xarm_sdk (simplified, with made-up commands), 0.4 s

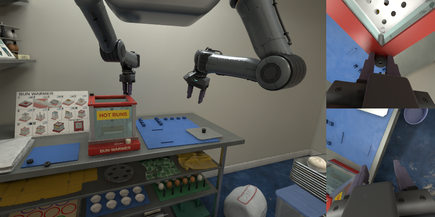R 295 -226 319, 34 0 -94, -67 -70 -24, 56. L 608 141 283, 0 0 -100, 58 82 0, 27. Base. Camera -573 44 482, 96 -12 -25, -11 -99 5
right.set_servo_cartesian([295.0, -225.8, 319.0, -165.6, -13.7, -47.3])
right.set_gripper_position(510)
left.set_servo_cartesian([608.4, 141.4, 283.1, -179.9, -0.1, 144.8])
left.set_gripper_position(246)
base.move(0.0, 0.0, 0.0)

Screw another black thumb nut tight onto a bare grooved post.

right.set_servo_cartesian([295.0, -225.9, 319.1, -165.6, -13.7, -47.3])
left.set_servo_cartesian([608.6, 141.5, 283.3, -179.9, -0.1, 138.8])
left.set_gripper_position(162)
base.move(-0.2, 0.1, 0.0)
